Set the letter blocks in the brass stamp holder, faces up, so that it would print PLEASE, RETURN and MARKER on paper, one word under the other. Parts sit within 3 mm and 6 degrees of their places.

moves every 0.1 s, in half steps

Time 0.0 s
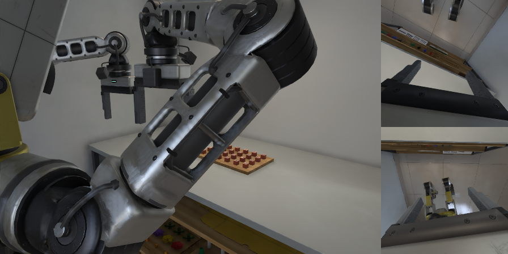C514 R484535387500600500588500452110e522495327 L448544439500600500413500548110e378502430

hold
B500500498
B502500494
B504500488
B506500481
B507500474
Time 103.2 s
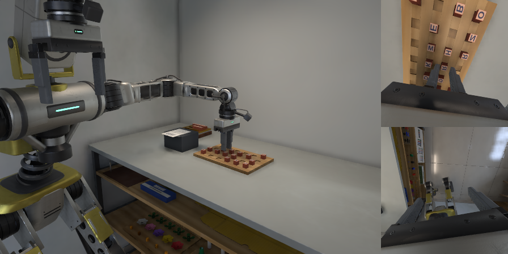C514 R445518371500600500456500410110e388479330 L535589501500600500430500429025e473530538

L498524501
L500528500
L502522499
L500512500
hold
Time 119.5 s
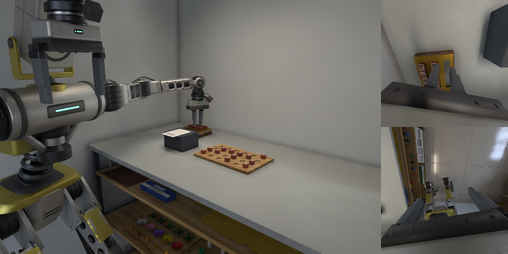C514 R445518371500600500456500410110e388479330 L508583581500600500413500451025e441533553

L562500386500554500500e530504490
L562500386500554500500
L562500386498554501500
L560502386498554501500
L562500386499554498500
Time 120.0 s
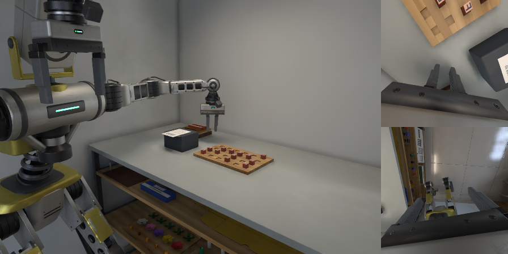C514 R445518371500600500456500410110e388479330 L525583547499600500400499504025e452533550

L562500386499552498500
L562500386498552501500
L561500388498554501500
L561500388500554500500
Re502500499 L557504396499550498500e569492446
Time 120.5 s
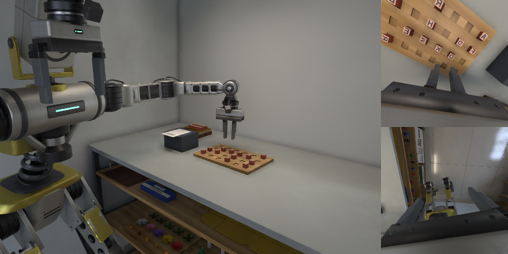C514 R445518371500600500456500410110e388479330 L542583517499600500414499551025e471532540

L551510408499544498500
L540514428499534498500
L526520450500524500500
L516518472500514500500
L508516485500506500500
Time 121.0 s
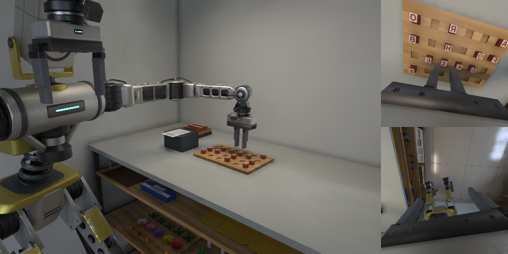C514 R445518371500600500456500410110e388479330 L550587502500600500429500570025e482532529

L503512495500502500500
L501508497
hold
hold
hold
L501512502
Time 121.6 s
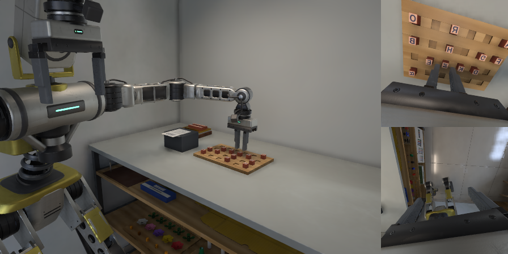C514 R445518371500600500456500410110e388479330 L550589502500600500429500571025e483532528

L501524502
L500528500
L500520500
L500512500
hold
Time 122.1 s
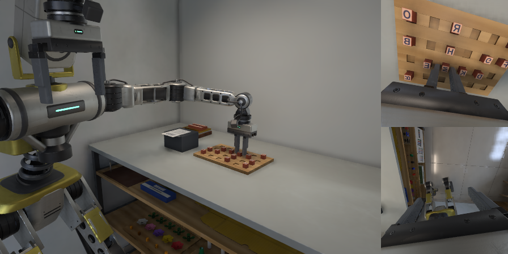C514 R445518371500600500456500410110e388479330 L550594502500600500429500570025e483533528

hold
hold
L500498500500500500475
hold
L500500500
hold
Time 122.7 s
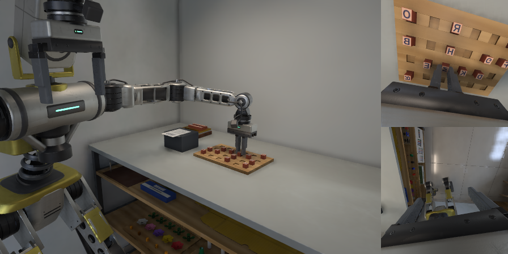C514 R445518371500600500456500410110e388479330 L550594502500600500429500570015e483533528

L500490500
L500468500
L496452508500496500500
L489450518500488500500
L477458539500478500500
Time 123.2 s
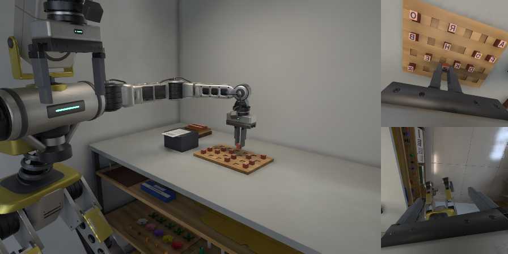C514 R445518371500600500456500410110e388479330 L548585505500600500425500566015e482532530

L466468559500466500500
L456480579500454500500
L446492595500444500500
L440498603500438500500
L439500605500438500500
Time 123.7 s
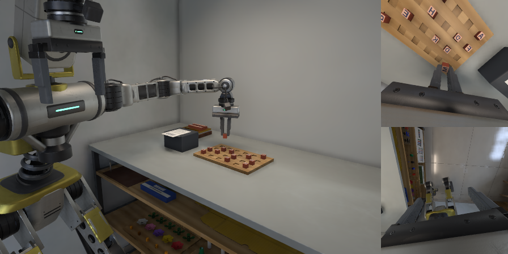C514 R445518371500600500456500410110e388479330 L535581528501600500403501524015e467532543

L441500605501438502500
L441500605501438502500
L441500605500438500500e435508527
Re497496503 L439500605500438500500e438512524
L439500605500438500500
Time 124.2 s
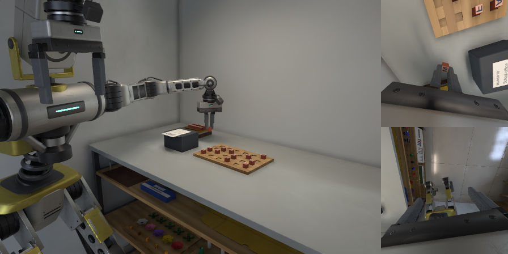C514 R445518371500600500456500410110e388479331 L519581556500600500406500467015e449534551

L441500605500438500500
L445502597500444500500
L453500584500450500500
L464500564503462501500
L476502543503474501500e492508501
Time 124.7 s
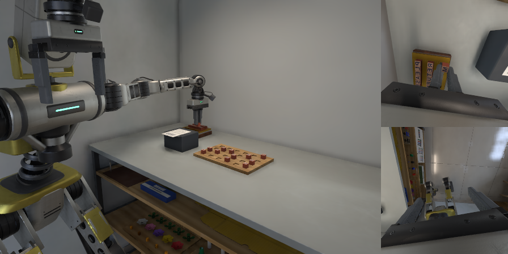C514 R445518371500600500456500410110e387478331 L508581577500600500428500431015e440534554

L487506525500486500500e494508500
L494508513500494500500
L497510503
L500508500
L500506500
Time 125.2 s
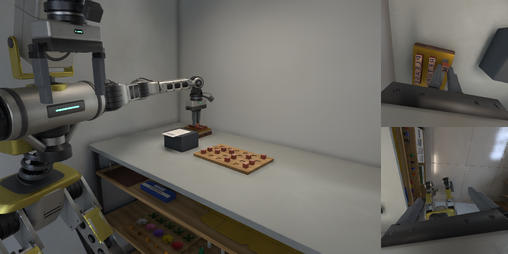C514 R445518371500600500456500410110e387478331 L506583580500600500432500426015e439535554

L500504500
hold
hold
hold
L500510500
L499518498
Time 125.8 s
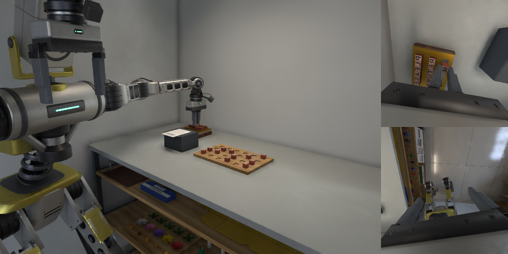C514 R445518371500600500456500410110e387478331 L506584580500600500432500426015e439535554

L500522500499498498500
L502520499
L504514499
L503510497
L503508497
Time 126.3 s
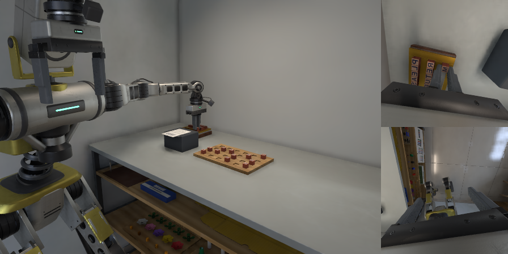C514 R445518371500600500456500410110e387478331 L506589580501600500433500426015e439535554

L501508497
hold
hold
hold
L502500499500502500510
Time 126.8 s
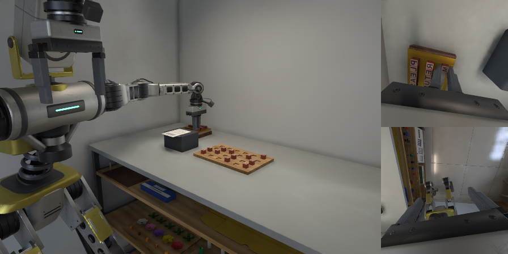C514 R445518371500600500456500410110e387478331 L506590580500600500433500426018e438535554

hold
L500500500500500500500
hold
L500490500
L500472500
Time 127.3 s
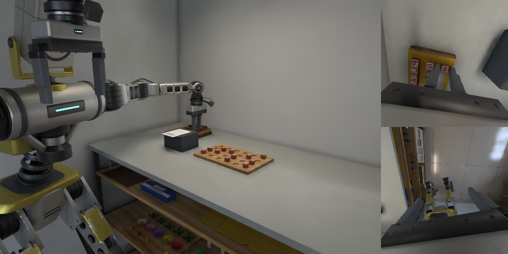C514 R445518371500600500456500410110e387478331 L506588580500600500433500426025e439535554

L500460494
L502456479
L504458459e496500501
L505462437e496506501
L507468418500502500500
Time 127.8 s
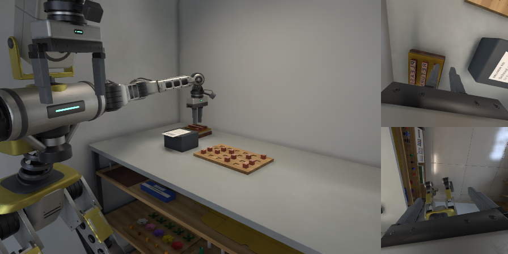C514 R445518371500600500456500410110e388478331 L507578572501600500433501426025e438535554

L510476400
L512486391498502501500
L511494389499502503500
L510500388498504501500e522502495
L512502387e532502494
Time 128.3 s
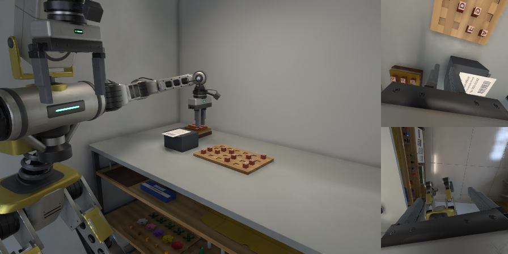C514 R445518371500600500456500410110e388478331 L510575540500600500431501428025e440534554

L513506389498502501500e537498492
L511514389e541496489
L509528396500502500500
L509544409
L507550431498502501500
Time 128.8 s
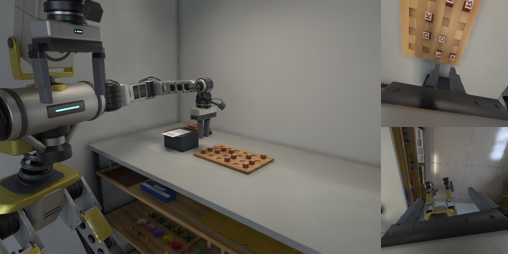C514 R445518371500600500456500410110e388478331 L512582514500600501430501429025e450533551

L506542452
L504530472
L501520485
L500512494
L499508498
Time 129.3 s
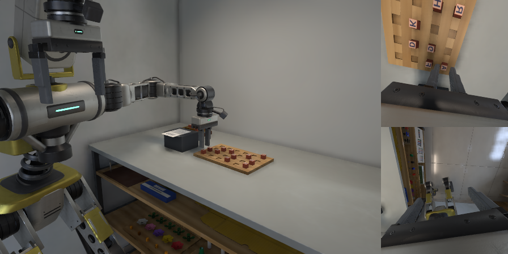C514 R445518371500600500456500410110e388478331 L513588508500600500429500429025e454533550

hold
hold
hold
L501512502
L499524503
L499528503
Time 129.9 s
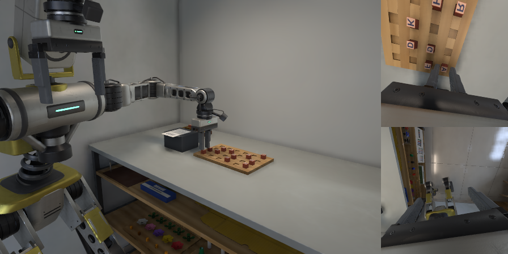C514 R445518371500600500456500410110e387478331 L513591508500600500429500429025e454533550

L500522500
L500512500
L500504500
hold
hold
L500500500500500500475
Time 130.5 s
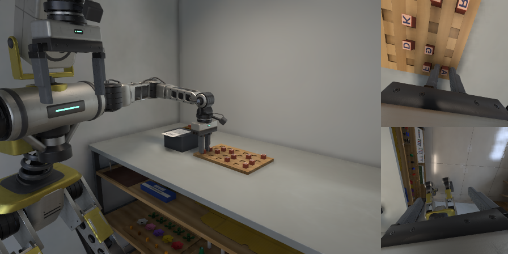C514 R445518371500600500456500410110e387478331 L513594508500600500429500429025e454533550

hold
hold
hold
L500488500
L500468500
